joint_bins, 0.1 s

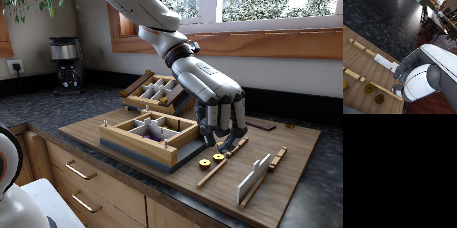R joints -3 -4 127 -66 75 90, 473 -125 104, 0 -4 -100, 9 -99 4, 14, tips 21 49 177, 34 84 178, 9 84 179, -14 57 94, -31 56 84. Torso joints 520. Base. Camera 76 -392 334, 65 68 -33, 72 -70 -3

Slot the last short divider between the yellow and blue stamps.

139 127 130 128 119 124 26 128 128 128 128 128 128 128 128 128 128 128 128 128 128 128 128 128 128 128
